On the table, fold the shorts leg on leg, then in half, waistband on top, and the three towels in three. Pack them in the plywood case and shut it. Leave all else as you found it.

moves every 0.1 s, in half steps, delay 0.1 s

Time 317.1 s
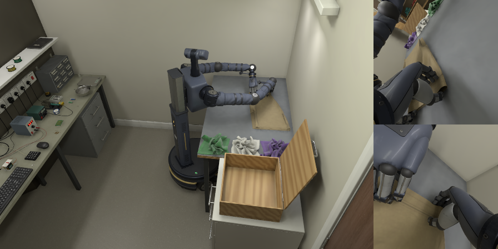C541 R658866764500600497523503597034t515520624i521569626m504570626r487571622l472572609e605813680 L625865770514598489521508598034t515477624i521427626m504429625r487430622l473428609e550817810

Rt500505500i500494500m500495500r500495500l500495500 Lt500496500i500506500m500505500r500505500l500505500
Rt500506500i500493500m500494500r500495500l500495500 L500504504t500496500i500507499m500505500r500505500l500505500
Rt500506500i500493500m500494500r500495500l500495500 Lt500496500i500506499m500505500r500505500l500505500
Rt500507500i500493500m500494500r500494500l500495500 Lt500496500i500503499m500505500r500505500l500505500
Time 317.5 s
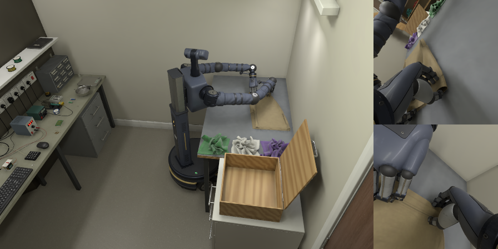C541 R658865764500600497523503597026t515522625i521563626m504564626r487565622l472566609e605813680 L624865770514598489521508598026t515473624i521431626m504435626r487435622l473434609e550817810

Rt500502499i500492499m500494499r500494500l500495500 Lt500496500m500506500r500505500l500505500
Ri500492499m500494499r500494500l500495500 Lt500496500m500506500r500505500l500505500
Ri500493499m500494499r500494500l500495500 Lt500496500i500501500m500506500r500506500l500505500
Ri500494499m500495500r501494500l500495500 Lt500496500m500506499r500506500l500505500
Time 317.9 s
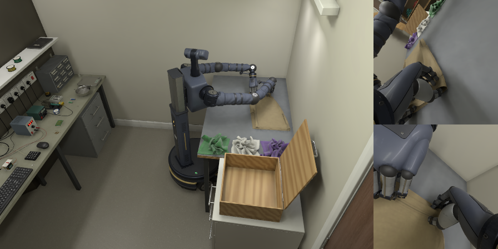C541 R658865764500600497523503597019t515522625i521555626m504557625r487558622l473560609e605813680 L624865770514598489521508598018t515469624i520430625m504440626r487442622l473440609e550817810

Ri500494499m500495500r501494500l500495500 Lt500496500m500507499r500506500l500505500
Ri500494499m500495500r500494499l500495500 Lt500496500m500507499r500506500l500505500
Rm500495500r500494499l500495500 Lt500495500m500506500r500506500l500505500
R501504497m500494500r500495500l500495500 Lt500495500m500506500l500505500
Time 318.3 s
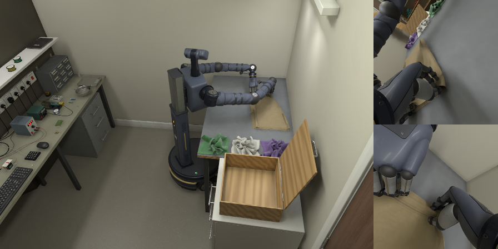C541 R658865764500600497523503597013t515521624i522549625m504551626r487550622l472553609e605813680 L624865770514598489521508598010t515464625i520430626m504448626r487450622l473447609e550817810

Rt501511498i499495498m500498498r500497500l500496500 Lt500495500m500506499l500504500
Rt502527493i498488494m500495496 Lt500494500m500502499
Rt504539486i497482491m501492495 Lt500492499
Rt505540483i497482490m501490495 Lt500492499i501501500
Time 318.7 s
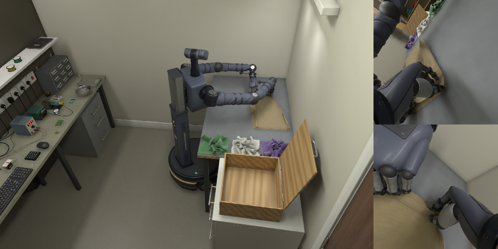C541 R657865764500600497523503597004t515527624i521544623m504548624r487547622l472549609e605813680 L624865770514598489521508598007t515461626i520430626m503448627r487453622l473451609e550817810

L502506504i501502500m501504499r500496500l500498500
Rt505539482m500491496 Lt502483494i500509498m501508497r500495500l500494500
Lt504470485i500517495m502512494
R503502501t505539482m501490495 L500504504t505461477i499521493m502515492l500497500
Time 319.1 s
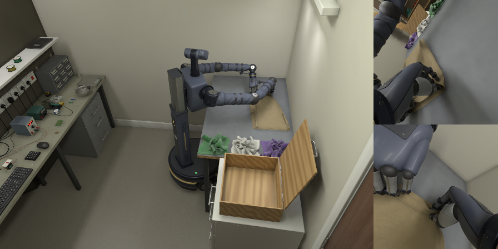C541 R657865764500600497523503597000t515530624i521546624m503545624r487547622l472549609e605813680 L624865770514598490521507598000t517453624i521438624m504448627r487448622l473446609e550817810

R503498501t505539482m502491496 L500498504t504466479
R502490499 L501488502
R502480499t504539481 L501478502r500501500
R501472497m500490494 L500472500
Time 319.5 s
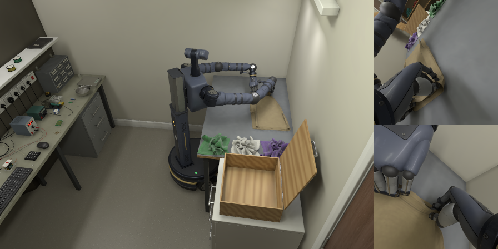C541 R658863764499600497523503597000t516531624i522547624m506546625r487547622l472549609e606812679 L625863770514599490521507598000t516451623i520438624m502450626r487448622l473446609e550816811

R501470497 L497472499
R500470496 L497472495
R499472494 L497472495
R501476493 L497476495e503482505
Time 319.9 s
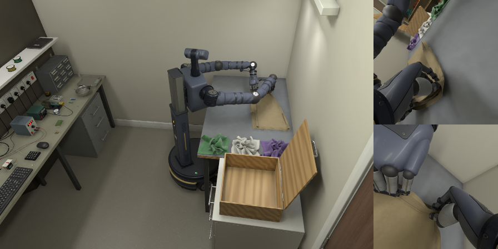C541 R657857763500600497523503597000t516531624i522547624m505546625r487547622l472549609e606810678 L624857769514599490521507598000t516451623i520438624m502451626r487448622l473446609e550813812

R502480495 L498482496
R500488496 L499490498
Lt504467480
hold
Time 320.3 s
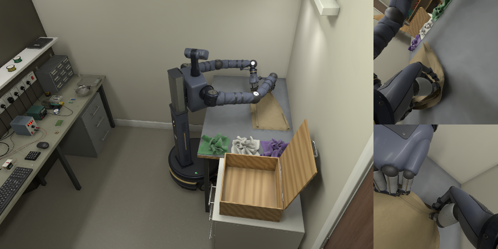C541 R657854762500600497523503597000t516531624i522547624m505546625r487547622l472549609e607808677 L624854769514599490521507598000t516451623i520438624m502451626r487448622l473446609e550811812

hold
Ll500501500
R500498500 L499498498
R501490497 L498490496502500499500
R501478493503500501500 L498478492506500499500
R500464484506500499500e503486471 L495464487510500497500
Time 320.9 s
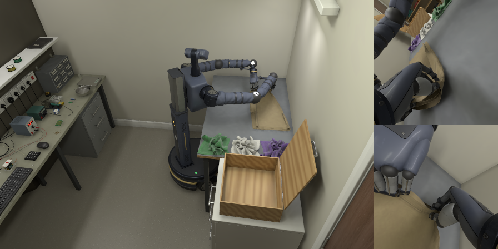C541 R657853762499600497523503597000t516531624i522547624m505546625r487547622l472549609e607808677 L624853768514599491521506598000t516451623i520438624m502451626r487448622l473447609e550811812

R498452476508500498500e505478459 L494454476512500498500
R498446471510500497500 L492450473512500498500
R497448470510500497500 L493452470512500498500
R499450469508500498500 L493452470511500499500
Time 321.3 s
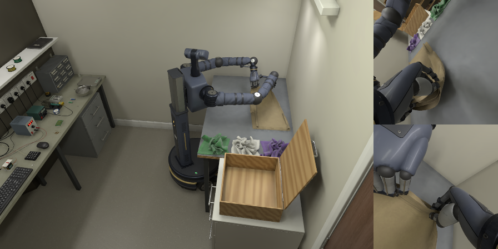C541 R657843757501600503523496597000t516531624i522547625m505546625r487547622l472549609e608805669 L623843763516599499521497598000t516451623i520438624m502450626r487448622l473447609e551806812

R497452465504500500500 L493454465509500500500
R495454462504500500500 L491456462506500499500
R493458458506500499500 L490458460506500499500e510468485
R492460456 L490460456506500499500e510468481
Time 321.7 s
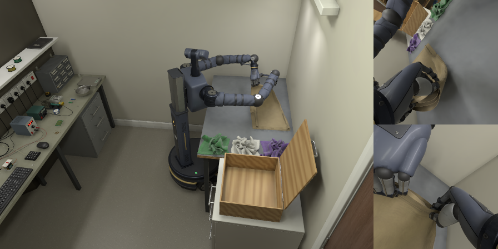C541 R656834750502600508523492597000t516532624i522547625m505546625r487547622l472549609e607802660 L622834756517598505521491597000t516451623i520438624m502450626r487448622l473447609e553799809

R493462454504500500500 L490462453508500498500e509468479
R495466453504500500500 L490466453508500498500
R494466451506500499500 L489468451506500499500
R491472450 L487474448507500501500
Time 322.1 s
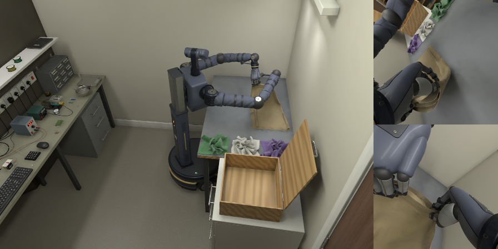C541 R654826740502599511523488597000t516532624i522547625m505546625r487547622l472549609e606800650 L621826747519598511520485597000t516451623i520438624m502450626r487448622l473447609e555793805

R492474447504500500500 L487474448506500499500
R492476447504498500500 L487478446506500499500e508468468
R491478446504498498500 L487480446506500499500e508456464
R491480446504500498500 L487482443506500499500e503456464
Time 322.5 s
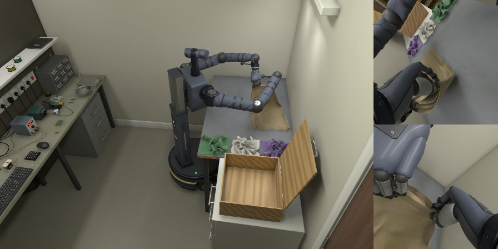C541 R652821728503599515523485596000t516532624i522547625m505546625r487547622l472549609e602800637 L619821734519597516520480596000t516451623i520438624m502450626r487448622l473447609e558785796

R490482444506500499500 L487484443506500499500e504460461
R491488441 L487488443506500499500e503468460
R492492443504500500500 L487490443506500499500
R493494454 L489494451504500500500
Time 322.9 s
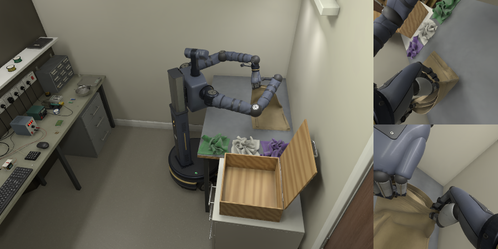C541 R650818718504598518523482596000t516532624i522547625m505546625r487547622l472549609e598800629 L617818724520596520520475595000t516451623i520438624m502450626r487448622l473447609e558779790

R494496464502500499500 L492498464504500500500
R496498480 L493498479
hold
hold
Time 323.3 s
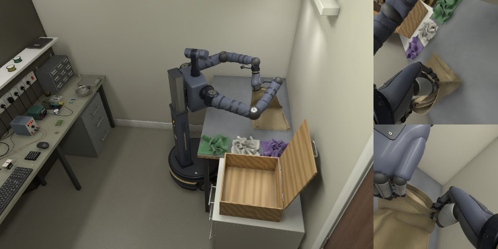C541 R649818711504598520523480595000t516532624i522547625m505546625r487547622l472549609e595801623 L616817717521595523520473594000t516451623i520438624m502450626r487448622l473447609e559777783

hold
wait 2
R502498504 L496500502 B500500499
R500498504500498500500 L497500504 B500500497
R500498504 L497500504 B500500495
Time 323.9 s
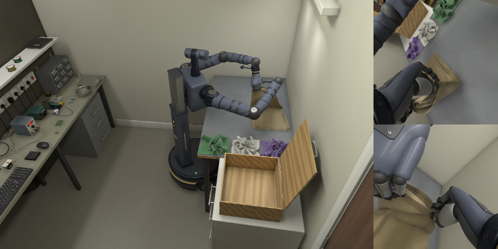C541 R649818712504598520523480595000t516532624i522547625m505546625r487547622l472549609e595801623 L615817717521595523520473594000t516451623i520438624m502450626r487448622l473447609e559777783

R502500504 L497498504500498500500 B500500493
R501500506 L498498505 B500500492
R501500511502498499500 L498500508500498500500 B500500491
R502498517500496500500 L498500513 B500500490
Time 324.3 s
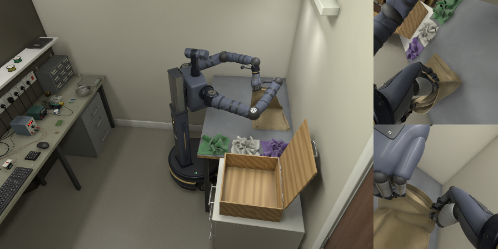C541 R649818710504598520524480595000t516532624i522547625m505546625r487547622l472549609e593801622 L616817716521595523521473594000t516451623i520438624m502450626r487448622l473447609e561777783

R502498520500496500500 L497500515500496500500 B500500488
R501498522500496500500 L498500517 B500500486
R502500524500496500500 L497500520500496500500 B500500485
R501500527500494500500 L496498523501494502500 B500500484
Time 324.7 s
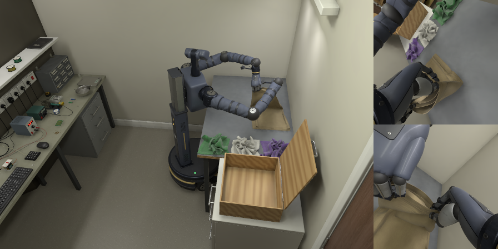C541 R649817708504598520525480595000t516532624i522547625m505546625r487547622l472549609e592801621 L616818714522595522522473594000t516451623i520438624m502451626r487448622l473447609e563777784

R502500533500494500500e515492524 L498498526499494503500 B500500483
R503498535499494498500 L496500527500494500500 B500500482
R502498538501494497500 L497500529500494500500 B500500481
R500500538500494500500 L497500531500492500500e493492529 B500500480
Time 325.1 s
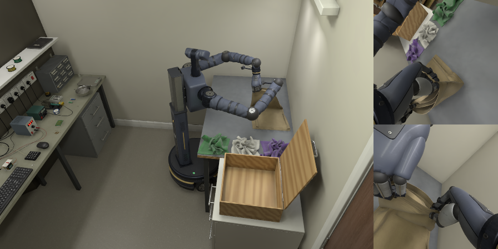C541 R649817707504598520525480595000t516532624i522547625m505546625r487547622l472549609e591800621 L616817713522595522523473594000t516451623i520438624m502450626r487449622l473447609e565777784

R501500540500492500500 L498500533500492500500 B500500479
R503498544500492500500 L499500535500492500500 B500500479
R504498545500492500500 L497500536499492503500 B500500478
R503498548500492500500 L498500538501492502500 B500500477
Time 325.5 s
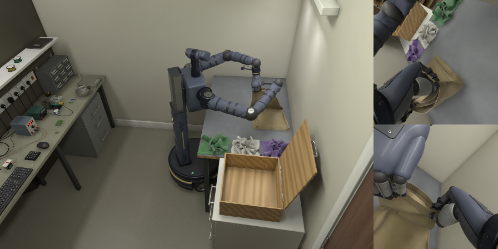C541 R649818705504598520526480594000t516532624i522547625m505546625r487547622l472549609e589801621 L616817712522595522523473593000t516451623i520438624m502451626r487449622l473447609e568776786

R503498548501492497500 L498498538500492500500 B500500476
R502498549501492497500 L498498538500492500500 B500500476
R503498551500490500500 L497500540500492500500 B500500476
R504500553500490500500e519492540 L498500542500490500500 B500500476
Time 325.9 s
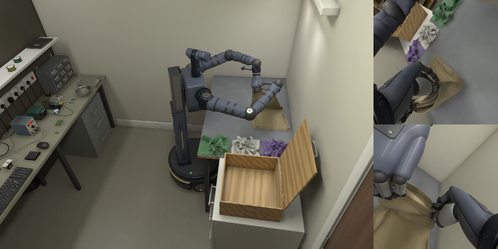C541 R649817704505598520527480594000t516532624i522547625m505546625r487547622l472549609e587801622 L616817711522595522524473593000t516451623i520438624m502451626r487449622l473447609e572777787

R503500555500490500500 L499500544501490502500 B500500475
R502498554500490500500 L498500542501490502500e489494538 B500500475
R504498553500490500500 L497500540500490500500e489494538 B500500475
R504498553499490498500 L498498542500490500500e489496538 B500500476
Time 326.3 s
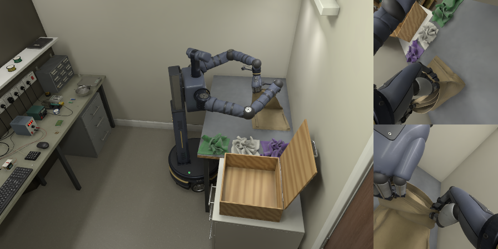C541 R649818703504598520527480594000t516532624i522547625m505546625r487547622l472549609e585799623 L616818711522595522525473593000t516451623i520438624m502451626r487449622l473447609e576777789

R503500555499490498500 L497500545500490500500e488500541 B500500476
R503500555500492500500 L497500545500490500500e488500541 B500500476
R504498553502492499500 L498500542501492502500e489502538 B500500476
R505498552502490499500 L500500541501492502500e490500535 B500500477
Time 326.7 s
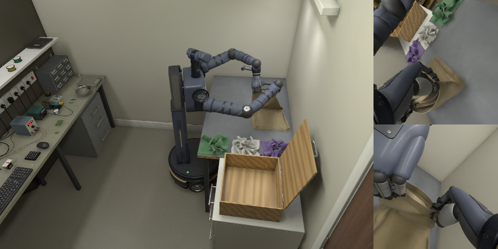C541 R649818703504598519528480594000t516532624i522547625m505546625r487547622l472549609e581799626 L616817710522595522525473593000t516451623i520438624m502451626r487449622l473447609e580776791

R505498552500490500500 L499500539500490500500 B500500478
R504498553499492498500 L498500542500490500500 B500500478
R503498551499492498500 L498500542501492502500 B500500479
R502498546500492500500 L498498538501492502500 B500500480
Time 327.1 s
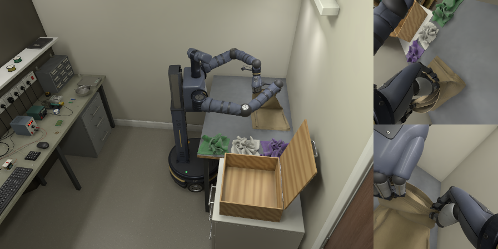C541 R649818703505598520528480594000t516532624i522547625m505546625r487547622l472549609e579798629 L616818711522595522525473593000t516451623i520438624m502451626r487449622l473447609e583777793

R504498545500492500500 L499500535500492500500 B500500481
R503500544499492498500 L499500535500492500500 B500500482
R503500544501492497500 L498500533498492501500 B500500483
R502498542502492499500 L497498531500492500500 B500500484
